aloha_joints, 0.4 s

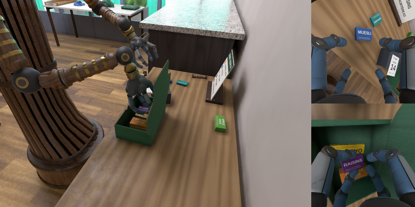R joints 30 24 -58 95 8 -87 77, 742 -116 886, 40 -3 -92, 63 -72 29, 40, tips 0 -36 178, 26 0 174, 0 23 174, -36 3 179. L joints 92 55 -120 125 19 -59 -124, 607 316 938, 63 -8 -77, 78 13 62, 113, tips 0 66 179, 67 0 179, 0 -66 179, -67 0 179. Torso joints 487. Base. Camera 956 -810 1465, -20 77 -60, 96 27 3
[1.606, 0.958, -2.093, 2.182, 0.339, -1.023, -2.160, 0.58, 0.000, 0.066, 0.179, 0.067, 0.000, 0.179, 0.000, -0.066, 0.179, -0.067, 0.000, 0.179, 0.527, 0.420, -1.015, 1.653, 0.132, -1.522, 1.342, 0.20, 0.000, -0.036, 0.178, 0.026, 0.000, 0.174, 0.000, 0.023, 0.174, -0.036, 0.003, 0.179, 0.487, 0.000, 0.000, 0.000]

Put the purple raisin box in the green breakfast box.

[1.652, 0.865, -2.035, 2.133, 0.425, -1.001, -2.037, 0.58, 0.000, 0.067, 0.179, 0.067, 0.000, 0.179, 0.000, -0.067, 0.179, -0.067, 0.000, 0.179, 0.502, 0.406, -1.015, 1.561, 0.139, -1.423, 1.337, 0.13, 0.000, -0.029, 0.176, 0.025, 0.000, 0.174, 0.000, 0.023, 0.174, -0.028, -0.003, 0.176, 0.487, 0.000, 0.000, 0.000]
